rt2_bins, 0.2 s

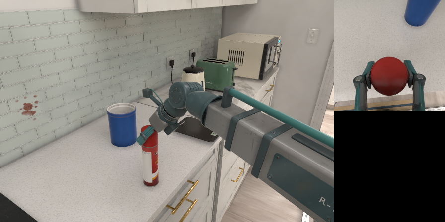R -172 -671 186, -5 -63 -78, -100 9 0, 55. Base. Camera 376 -254 595, -77 -48 -42, -53 85 0

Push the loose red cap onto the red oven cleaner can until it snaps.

0 128 128 125 128 128 128 144 128 128 128
